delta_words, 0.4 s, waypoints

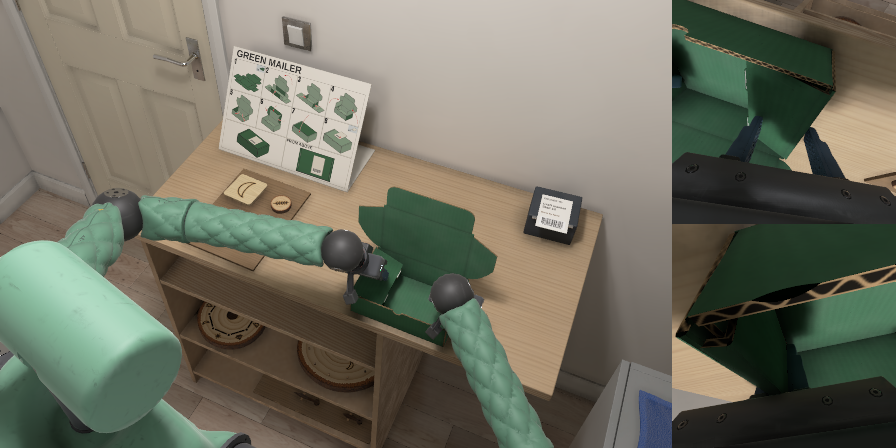R 266 1267 877, 24 84 48, -90 0 44, 9. L 63 1221 937, 33 86 39, -89 14 43, 56. Base. Camera 2172, -1 75 67, 100 2 0

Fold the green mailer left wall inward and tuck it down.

R left 1 tipaway 0 close 9 L right 10 down 32 away 25 tipaway 5 tipleft 4 close 4 B499500500
